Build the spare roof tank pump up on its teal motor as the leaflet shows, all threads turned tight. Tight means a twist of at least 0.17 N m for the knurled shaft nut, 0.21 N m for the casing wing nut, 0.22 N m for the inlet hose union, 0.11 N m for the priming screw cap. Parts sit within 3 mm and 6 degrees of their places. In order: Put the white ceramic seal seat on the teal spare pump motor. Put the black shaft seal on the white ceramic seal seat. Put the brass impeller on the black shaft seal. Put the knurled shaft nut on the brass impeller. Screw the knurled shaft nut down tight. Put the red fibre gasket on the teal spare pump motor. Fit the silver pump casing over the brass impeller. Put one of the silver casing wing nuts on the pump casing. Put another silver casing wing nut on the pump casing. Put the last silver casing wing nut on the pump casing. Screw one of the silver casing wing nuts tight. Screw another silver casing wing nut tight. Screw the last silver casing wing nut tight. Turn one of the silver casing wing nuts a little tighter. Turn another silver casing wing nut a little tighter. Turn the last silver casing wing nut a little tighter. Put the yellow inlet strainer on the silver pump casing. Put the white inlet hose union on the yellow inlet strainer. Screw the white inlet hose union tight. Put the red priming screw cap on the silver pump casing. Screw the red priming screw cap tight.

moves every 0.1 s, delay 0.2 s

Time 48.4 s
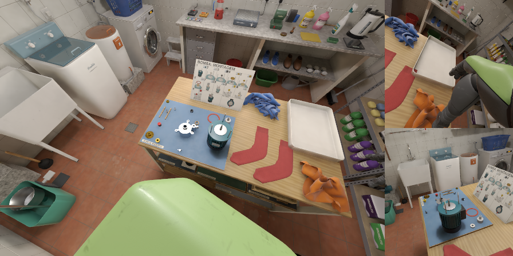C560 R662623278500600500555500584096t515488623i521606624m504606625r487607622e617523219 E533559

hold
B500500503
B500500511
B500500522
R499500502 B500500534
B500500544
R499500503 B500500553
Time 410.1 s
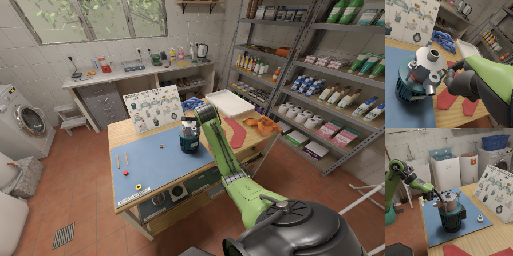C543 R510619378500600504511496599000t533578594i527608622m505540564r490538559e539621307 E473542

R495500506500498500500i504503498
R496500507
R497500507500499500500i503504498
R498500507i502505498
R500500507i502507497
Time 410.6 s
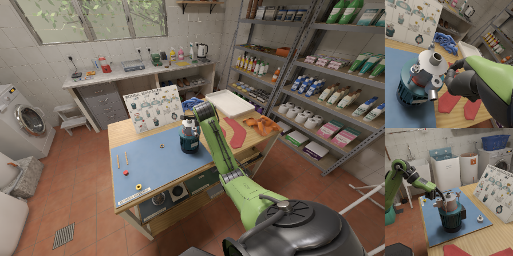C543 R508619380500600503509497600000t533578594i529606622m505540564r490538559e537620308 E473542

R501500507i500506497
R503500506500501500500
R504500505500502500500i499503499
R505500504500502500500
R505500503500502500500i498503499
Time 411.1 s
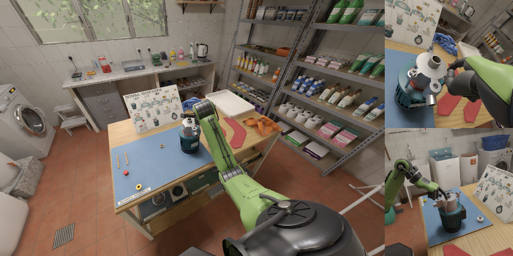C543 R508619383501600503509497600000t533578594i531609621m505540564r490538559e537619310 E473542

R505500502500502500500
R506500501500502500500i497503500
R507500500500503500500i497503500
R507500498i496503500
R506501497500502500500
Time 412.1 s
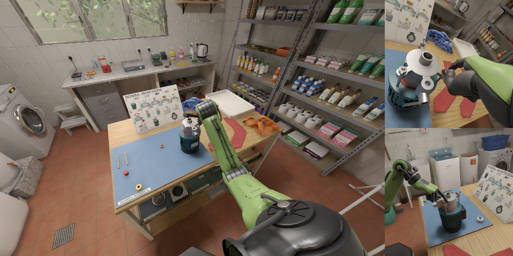C543 R513619382501600504515496599000t533578594i529615619m505540564r490538559e540618309 E473542

R501501493
R500501493i499495502
R499501493i499494502
R499500494i499493503
R497500495500499500500i500493503
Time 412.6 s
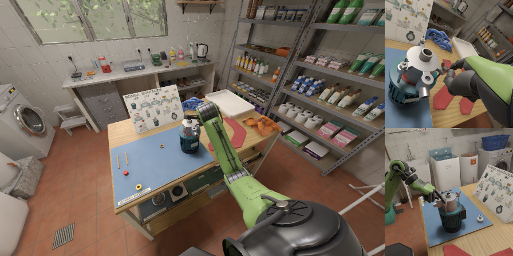C543 R513619379501600504516496599000t533578594i528616619m505540564r490538559e542620308 E473542

R496500495500498500500i500492503
Ri501491503
Ri501494502
Ri502496501
hold
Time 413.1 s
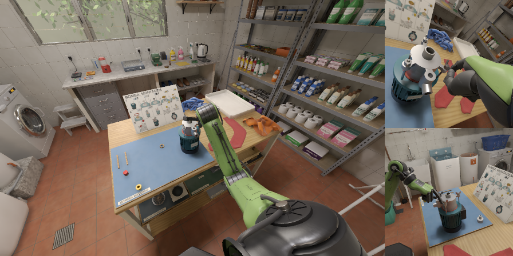C543 R512619377500600504515496599000t533578594i526607622m505540564r490538559e541621307 E473542

R498500500i503498500
R496500499500499500500i503500500
R495500499500498500500i503501499
R494500500500497500500i503503499
R493500501500497500500
R493500502500497500500i503504498
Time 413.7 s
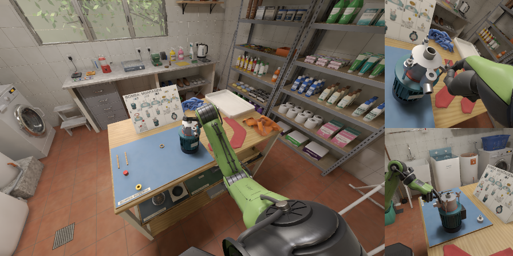C543 R512619377500600504514496599000t533578594i527604623m505540564r490538559e541621307 E473542

R493499503500497500500i503505498
R494499504i503505498
R494499505500498500500i503505498
R495499505i502505498
R496500506i502505499
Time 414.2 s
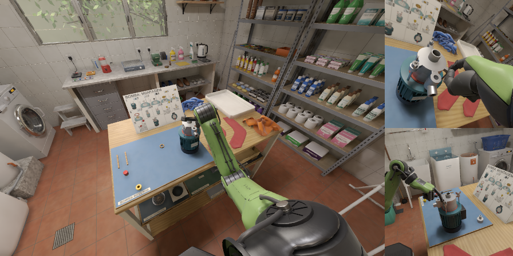C543 R509619378500600503510497599000t533578594i529605622m505540564r490538559e539621307 E473542

R498500506500499500500i501505499
R499501507
R499501507i501508497
R500500507500500500500
R502500507500501500500i500508497
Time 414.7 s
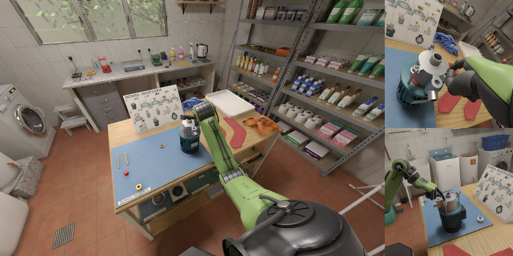C543 R508619381500600503508497600000t533578594i530607622m505540564r490538559e537620309 E473542

R503500505i499505498
R504500504500502500500i499503499
R505500503i498502500
R506501502500502500500i497500500
R506501501500502500500i497497501
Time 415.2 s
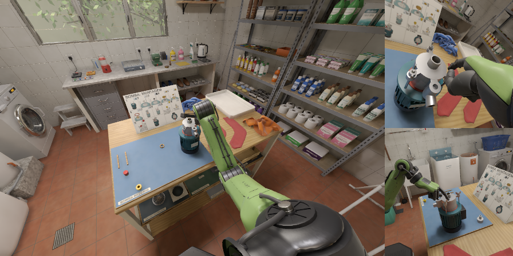C543 R508619384500600503509497600000t533578594i531615619m505540564r490538559e537618310 E473542

R506500499500503500500i497495502
R505500498i499495502
R505500498500502500500
R504500497500502500500i501498501
R503500496
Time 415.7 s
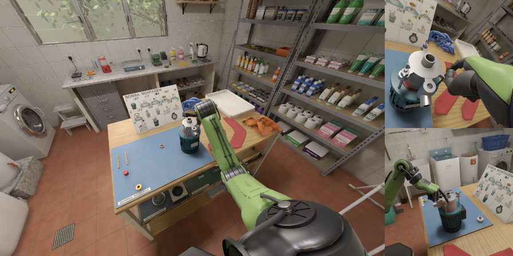C543 R511619384501600503513496599000t533578594i528612621m505540564r490538559e539618310 E473542

R503500495500501500500
R503499495500501500500
R502499494500501500500
R501500494
R500501494
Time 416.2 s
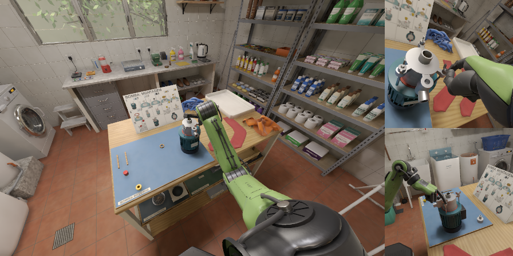C543 R513619382501600504516496599000t533578594i529610622m505540564r490538559e541619309 E473542

R499500494
R499500494
R498500495500499500500
R497500496i500499500
R495500496500498500500
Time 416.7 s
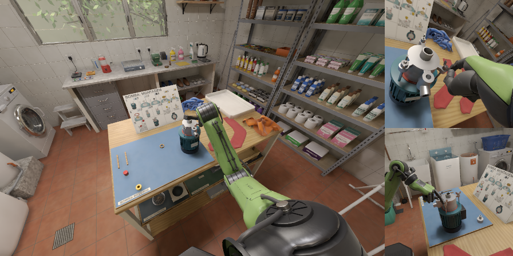C543 R513619379501600504516496599000t533578594i529611621m505540564r490538559e542620307 E473542

R494500496500498500500
R494499497500497500500i502497501
R494499499i502496501
R495500500500498500500i503496501
R497500500
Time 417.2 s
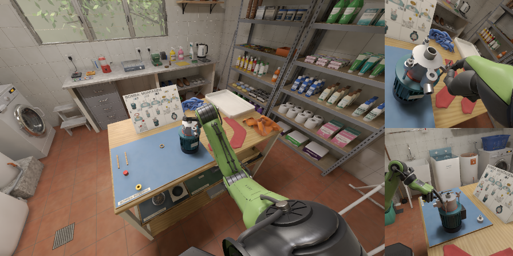C543 R511620377500600503513497599000t533578594i527612621m505540564r490538559e540621307 E473542

hold
hold
R501498498500501500500i503499500
R503496496500502500500
R502488497i501500500
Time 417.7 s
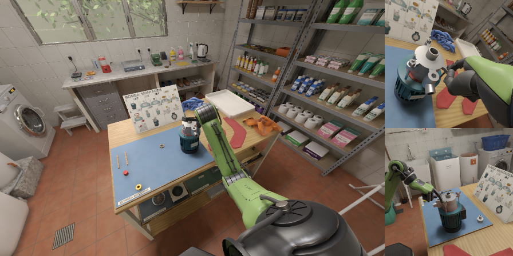C543 R511619377500600503512497599000t533578594i528609621m505540564r490538559e540621307 E473542

R501482501500501500500i499502500
R505483516500503500500
R508489529500504500500i499501500
R506494523i499500500
hold
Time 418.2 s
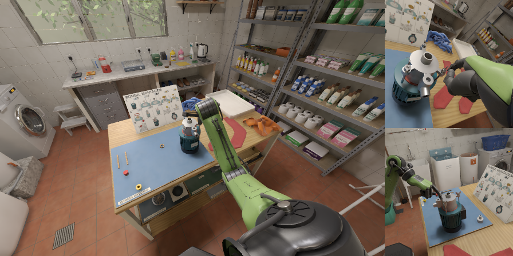C543 R513613379500600504516496599000t533578594i530610621m505540564r490538559e540617311 E473542

R501499500
hold
R500501498500500500500
R499506488
R498511478500499500500
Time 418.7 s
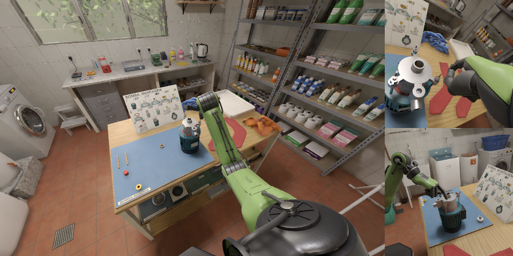C543 R514612385501600504518496598000t533578594i529610621m505540564r490538559e539614314 E473542

R498516482
R499517493500499500500
R497512498500498500500
R495505499500498500500
R495501498500498500500
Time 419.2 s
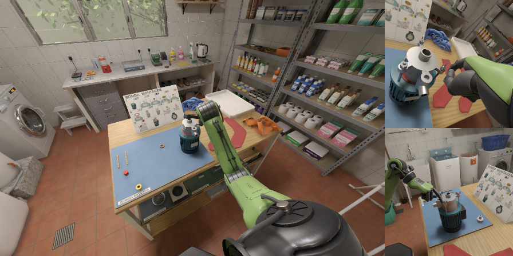C543 R514618378501600504517496598000t533578594i529610621m505540564r490538559e542620308 E473542

R495499497500498500500
R495499498500498500500
R495500500500498500500
R495501501500498500500
R495500502500498500500
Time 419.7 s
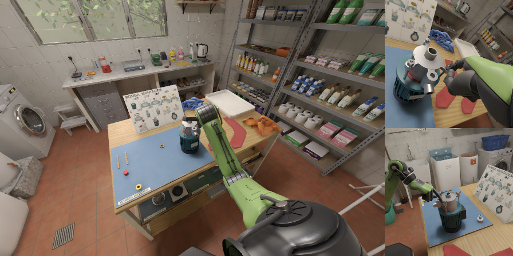C543 R511619377500600504513496599000t533578594i529610621m505540564r490538559e541621307 E473542

R494500503499498500500
R493500504499498500500i503501500
R493501505500498500500
R494501506500498500500i504502499
R495500506500498500500i505502499
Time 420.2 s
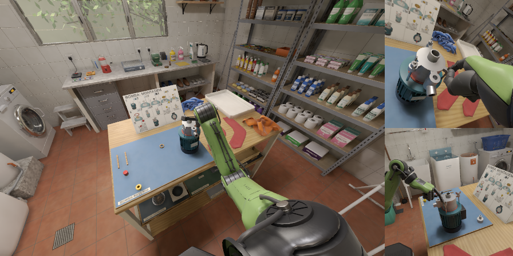C543 R509619378500600503510497599000t533578594i526609622m505540564r490538559e538621308 E473542

R496500507
R498501507i503504498
R499500507
R500500507500500500500i502506497
R501500507i501508497
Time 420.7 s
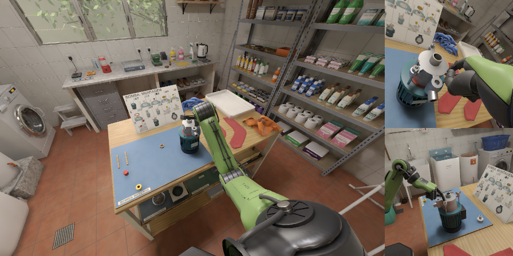C543 R508619381500600503509497600000t533578594i530605623m505540564r490538559e537620309 E473542

R503500506500501500500
R504500504500502500500
R504500503500502500500i499505498
R505500503500502500500i498504499
R506500502500502500500
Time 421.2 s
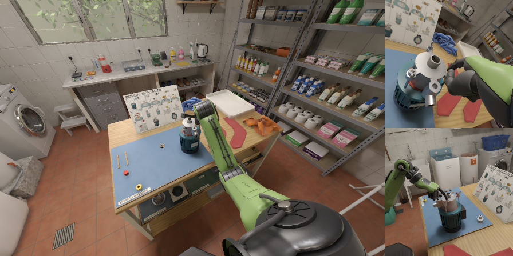C543 R509619383500600503510497599000t533578594i532610621m505540564r490538559e537619310 E473542

R506500501500502500500i497502499
Ri496502499
Ri496501499
Ri496500500
hold
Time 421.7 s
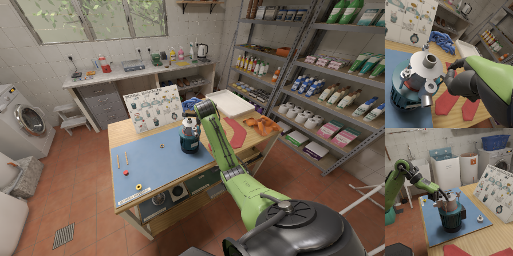C543 R510619384501600503512497599000t533578594i531612620m505540564r490538559e538618310 E473542

Ri497500500
Ri498500501
Ri498499501
Ri498498501
R502500499500501500500
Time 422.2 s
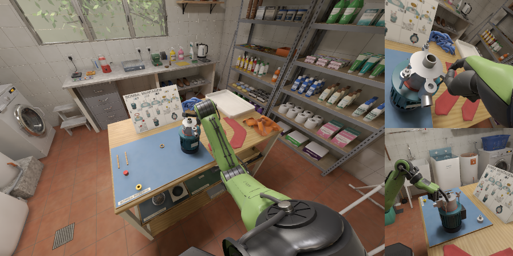C543 R511619384501600503512497599000t533578594i529612620m505540564r490538559e539618310 E473542

R504500499500502501500
R505500497500503501500i498498501
R506500496i498497501
R505500496500502500500
R505500495
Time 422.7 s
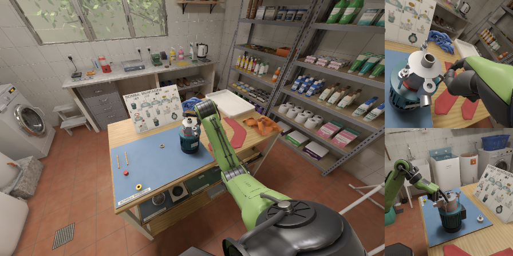C543 R511619384500600504514496599000t533578594i529612621m505540564r490538559e539618310 E473542

R504500494500502500500i498497501
R503500493i498496502
R502501493
R501501493i499495502
R500500493
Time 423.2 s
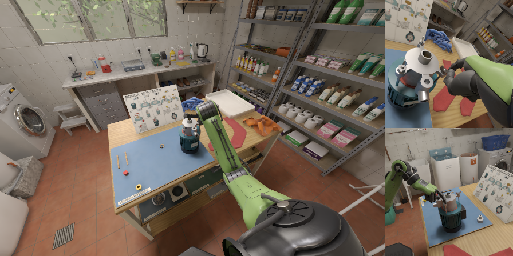C543 R513619381500600504517496599000t533578594i528612621m505540564r490538559e541619309 E473542

R499500493i500495502
R498500494500499500500i501495502
R496500495
R495500496500498500500
R494500497500498500500i503497500
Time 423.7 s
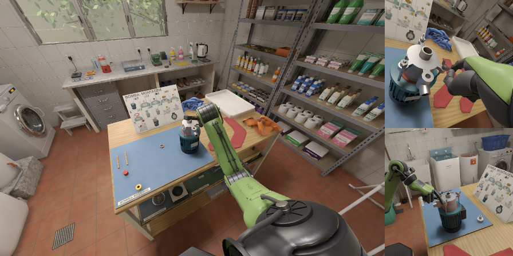C543 R513619378500600504517496599000t533578594i527609622m505540564r490538559e542620307 E473542

R494500498500497500500
R493500499
R494500500500498500500i504501499
hold
Ri504502499
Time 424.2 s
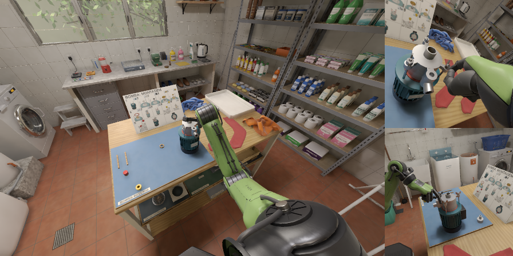C543 R511619377500600504514496599000t533578594i527605623m505540564r490538559e541621307 E473542

Ri504503499
Ri505504499
R497499500
R500497498500500500500i505505499
R501492497i505505498
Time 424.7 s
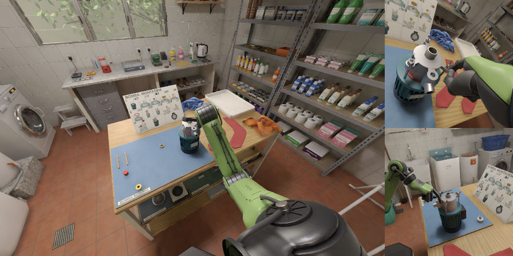C543 R511620377500600504513496599000t533578594i527604622m505540564r490538559e540621307 E473542

R500483498500500500500i504506498
R501481509500501500500i502506498
R505484525500503500500
R507492527500504500500i497499501
R505497515i496497501
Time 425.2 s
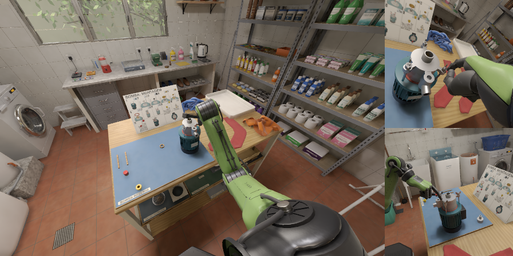C543 R512614377501600504515496599000t533578594i533612620m505540564r490538559e540618310 E473542

R502499504i497497501
hold
hold
R500498500
R500497500
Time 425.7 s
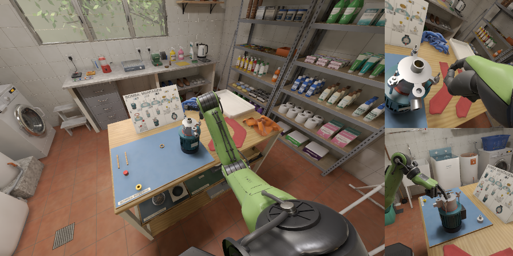C543 R514612384501600503519497598000t533578594i529610621m505540564r490538559e539614314 E473542

hold
hold
hold
hold
hold
Rt500494508i498499501m500500501
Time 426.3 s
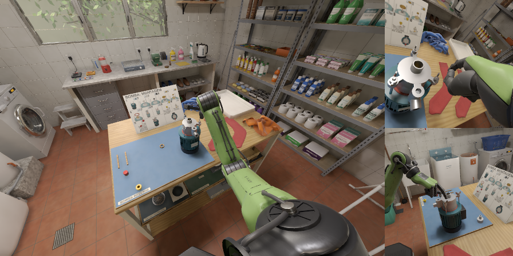C543 R514611384501600504519496598000t533578594i529610621m505540564r490538559e539614314 E473542

Rt496473524i493498502m500501503r500500501
Rt490436531i490497502m501501505r500501504
Rt487426521i490496502m501503508r501501505
Rt486439506i493497501m501502506r501501505
Rt490466496m500502505r500502504
Rt495485496
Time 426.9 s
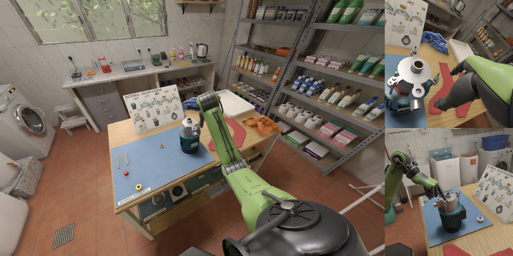C543 R514611384501600504519496598048t523511627i518607623m506542571r490539563e539614314 E473542

Rt498494498
R499498501t499506501i499496502
R499489504t500516501i500488502
R497482509499499500500i500489501
R493486522498498500500t500511500i500487500
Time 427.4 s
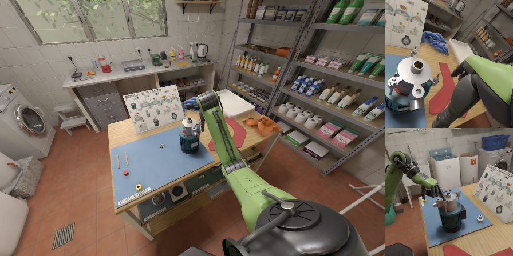C543 R514610385501600503519497598066t515492624i515603625m506543574r490540566e539614314 E473542

R490496532497497500500t500512500i500488500
R492508526498497500500t500514500i500487500
R495516514t500513500i500487500
R499513504t500510500i500488500
Rt500500499i500498500
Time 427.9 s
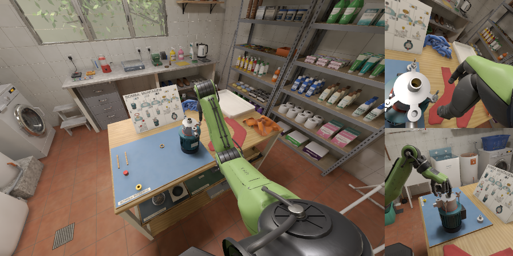C543 R511608396500600499514501599032t515515625i515581625m506543574r490540566e533606321 E473542

R500500500t500505499i500494499m500500498r500500498
Rt500502500i500497500m500501500r500500501
Rt500502500i500495500r500499500
Rt500501500i500499500m500500501r500500501
Rt500503500i500496500
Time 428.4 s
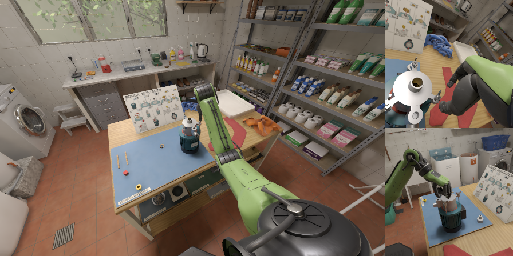C543 R511610396500600500514500599020t515522624i515572625m506544573r490540566e533607320 E473542

R499500500500496497500t500501500i499500500
R498501500500491495500t500504499i500495499r500500499
R497502500500488493500t500499500i500502500r501500500
R497503500499486491500r500500501
R497503500500485491500r500500501
R496502500501485491500
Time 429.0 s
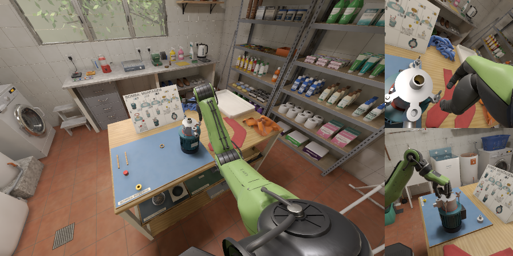C543 R510611397507600500503499600015t515525623i515568625m506543574r490540566e533607320 E473542

R497503499501485491500
R497503499502485491500
R497503499503485491500
R497503499503486491500
R498503499503486491500
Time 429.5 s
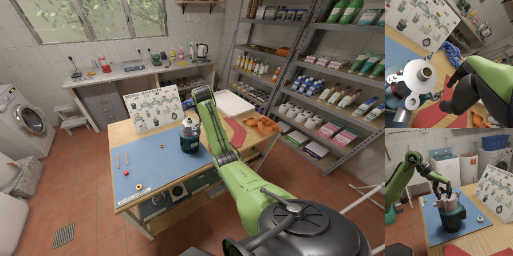C543 R509612397523597506476500597019t515523624i515571625m506543574r490540566e531609319 E473542

R497503499504486491500
R498503498504488492500
R498503499504490493500
R499509499
R499514500
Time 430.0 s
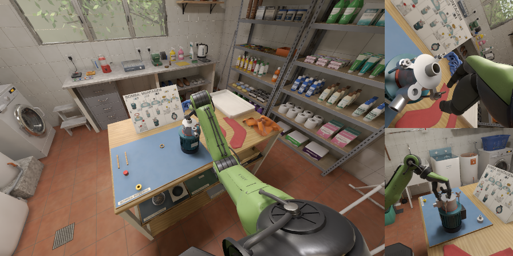C543 R509614397536591520452500588019t515523624i515571625m506543574r490540566e531612316 E473542

R499512500500500500500
R499508500
hold
R500501500
Rt500503500i500497500
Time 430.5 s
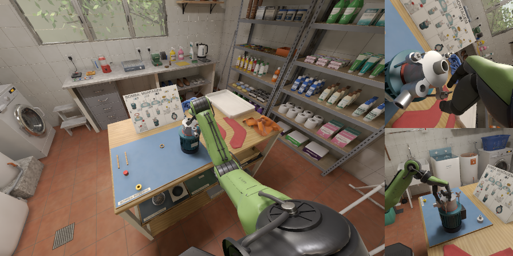C543 R508619397538589524447500585019t515523624i515571625m506543574r490540566e532615313 E473542

Rt500504500i500496500
Ri500496500
Rt500503500i500496500
Rt500503500i500496500
Ri500495500
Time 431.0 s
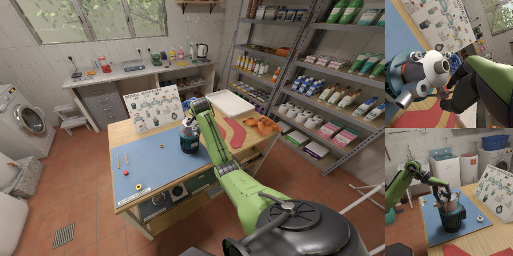C543 R508619397538589524447500585013t515527624i516567625m506543574r490540566e532615313 E473542

Rt500503500i500495500
Rt500503500i500495500
Rt499499500i500495500
Rt499500500i500498500
Rt501507498i501493497m500500499r500500498
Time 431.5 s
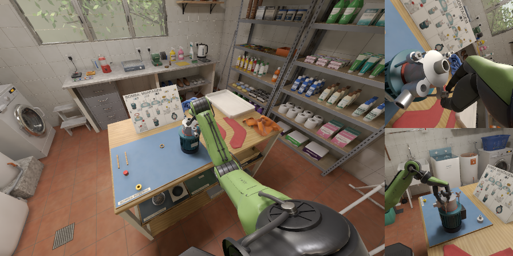C543 R508619397538589524447500585007t515530624i516561626m506543574r490540566e532615313 E473542

Rt501513496i502488495m500500497r500500497
R500500500499501501500t501508498i501494498r500500497
R500499500498506504500m500500497r500500497
R501498501496511507500m500500497r500500497
R501499501495514509500i501495498m500500497r500500497
R501499501496514509500t502508498i501493497m500500497r500500497
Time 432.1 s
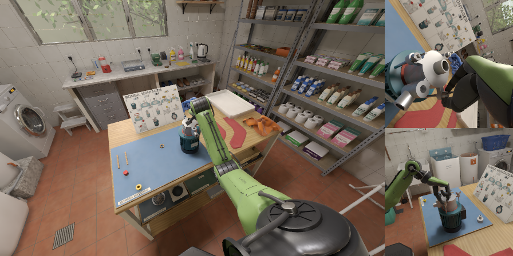C543 R508619397536591521450500587004t514532623i516558625m506544571r490540563e532615314 E473542

R502499501497514509500t503510497i501492497m500500497r500501497
R502499501497514509500t504512497i501490497m500500497
R502499501497514509500t504513496i502489496m500500497r500501498
R502499500498514509500t504515495i502487495m500500497r500501498
R502499500499514509500t505516495i503486495m500501498
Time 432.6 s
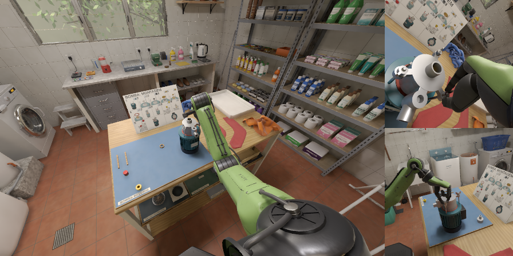C543 R508619397524597507474500597003t513532623i516557624m506544566r490541558e531612316 E473542

R502499500499514509500t505516495m500501498r500501499
R502499500499514509500i502486495
R501499500500514509500t506517495i501485494
R501499499501514509500
R502499499501514509500
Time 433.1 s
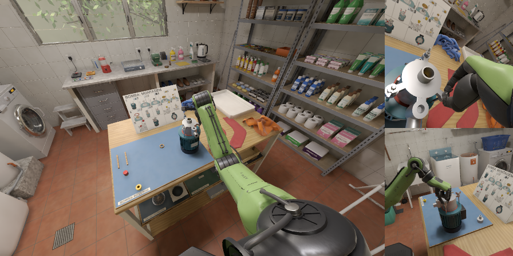C543 R509619397508600500500500600002t512533623i518556625m506545563r490543556e532611317 E473542

R502500499501514509500t508518494
R502500499502513508500
R501500499501508505500
hold
R501500499500501500500t509518494
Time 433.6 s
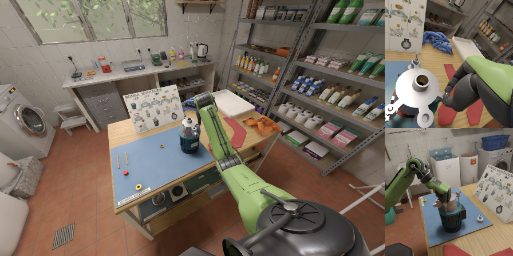C543 R509619397491600503525500597002t512534623i517556625m506545562r490543556e535612316 E473542

hold
hold
hold
Rt510518494
R501500500500503502500
